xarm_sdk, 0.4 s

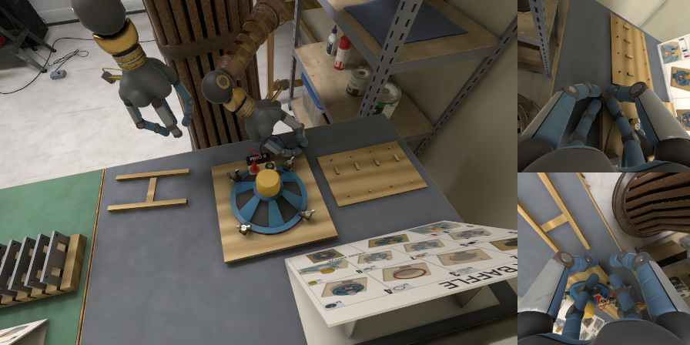R 328 -215 147, 11 13 -98, -7 99 13, 36, tips 0 -28 179, 28 0 179, 0 28 179, -27 0 179. L 443 102 37, 45 64 -62, 47 43 77, 22, tips 0 21 179, 21 -1 179, 0 -21 179, -20 1 178. Base. Camera 860 -173 621, -53 18 -83, 39 92 -4
right.set_servo_cartesian([328.3, -214.5, 147.5, 172.7, 6.7, -176.7])
right.set_gripper_position(156)
right.move_thumb(0.0, -27.5, 178.9)
right.move_index(27.6, -0.1, 179.1)
right.move_middle(0.0, 27.8, 179.0)
right.move_ring(-27.4, 0.1, 179.0)
left.set_servo_cartesian([443.2, 102.2, 37.3, 128.9, -6.2, 139.8])
left.set_gripper_position(96)
left.move_thumb(0.0, 20.5, 178.8)
left.move_index(20.8, -0.6, 179.0)
left.move_middle(-0.5, -21.2, 179.2)
left.move_ring(-20.0, 0.6, 177.6)
base.move(0.0, 0.0, 0.0)

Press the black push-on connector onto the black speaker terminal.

right.set_servo_cartesian([328.7, -214.5, 147.3, 172.7, 6.7, -176.7])
right.move_thumb(0.0, -27.6, 178.9)
right.move_index(27.7, -0.1, 179.0)
right.move_middle(0.0, 28.0, 179.0)
right.move_ring(-27.5, 0.1, 178.9)
left.set_servo_cartesian([443.1, 102.8, 35.8, 129.0, -6.3, 139.8])
left.set_gripper_position(26)
left.move_thumb(0.0, 12.1, 179.0)
left.move_index(12.0, 0.1, 178.4)
left.move_middle(-0.3, -11.6, 178.7)
left.move_ring(-14.2, 0.5, 178.4)
